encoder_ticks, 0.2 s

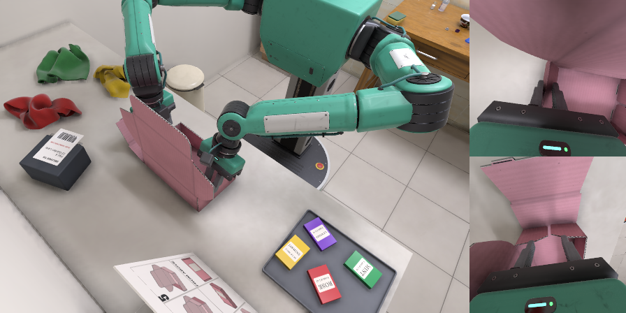R joints 101 28 -101 83 -76 79 -37, 671 -118 81, 2 12 -99, -100 1 -2, 56. L joints 110 25 -116 91 -91 61 -116, 698 100 67, 35 -4 -93, -4 -100 2, 18. Torso joints 528. Base. Camera 1008 376 737, -51 -34 -79, -63 78 6
3201,2372,893,2987,1182,2952,1626,56,3294,2333,729,3080,1017,2748,728,18,528,0,0,2048

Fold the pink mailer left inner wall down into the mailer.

3196,2370,890,2982,1180,2952,1621,56,3294,2333,698,3117,926,2716,798,15,527,0,0,2048
